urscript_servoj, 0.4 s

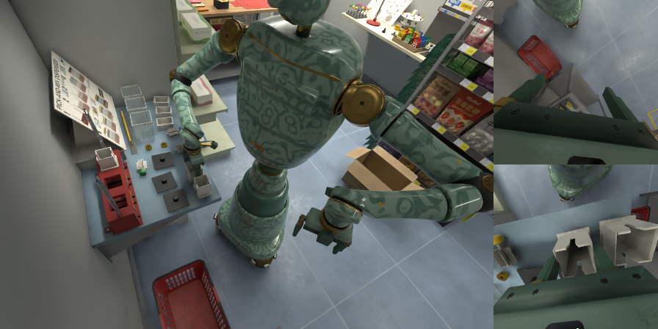R joints 28 45 -66 116 72 -102 113, 295 -199 839, 0 0 -100, 32 95 0, 55. L joints 40 86 -52 134 107 -98 98, 295 357 1025, 0 -1 -100, -34 94 -1, 110. Torso joints 429. Base. Camera 679 347 1680, -52 -37 -77, -68 73 10
servoj([0.4846, 0.7916, -1.1481, 2.0274, 1.2553, -1.7742, 1.9797]) # right
rq_move(126) # right
servoj([0.6943, 1.4934, -0.9041, 2.3383, 1.8607, -1.7020, 1.7065]) # left
rq_move(0) # left
set_torso([0.429])
set_base([0.000, 0.000, 0.0000])

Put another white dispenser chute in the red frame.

servoj([0.5873, 0.8426, -1.1015, 2.0693, 1.4300, -1.8652, 1.9918]) # right
rq_move(149) # right
servoj([0.6946, 1.4925, -0.9040, 2.3379, 1.8610, -1.7031, 1.7071]) # left
